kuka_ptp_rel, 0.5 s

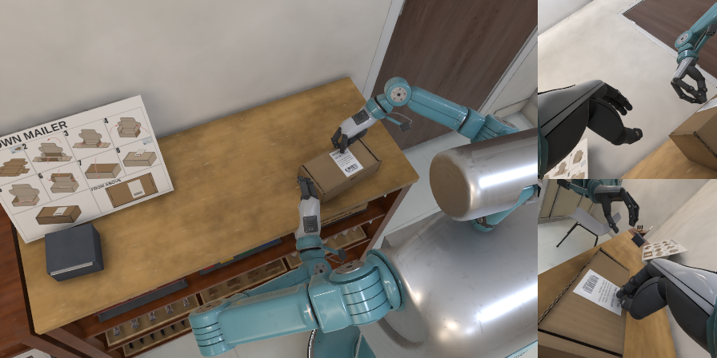R joints 65 26 -57 84 92 -65 -47, 516 -25 884, 0 21 -98, 2 98 21, 0, tips 13 42 119, 24 50 126, 3 50 125. L joints 40 63 -93 137 100 72 -70, 408 162 939, 87 -25 -42, -41 12 -91, 40, tips 15 -19 124, 21 -74 125, 4 -74 125. Torso joints 265. Base. Camera -52 506 1964, 45 -23 -87, -41 -91 3

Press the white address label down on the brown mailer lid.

R: PTP_REL {A1 3.08, A2 11.94, A3 1.29, A4 7.95, A5 2.05, A6 -5.10, A7 5.81}
R: GRIP(3.2)
R: SET_thumb({thumb_x -0.9, thumb_y -7.7, thumb_z 1.6})
R: SET_index({index_x -1.4, index_y 1.9, index_z 0.0})
R: SET_middle({middle_x 1.1, middle_y 0.8, middle_z 0.9})
L: PTP_REL {A1 0.03, A2 -0.14, A3 0.02, A4 -0.39, A5 0.05, A6 -0.08, A7 0.25}
L: GRIP(39.9)
SET_torso({t1 1.0})
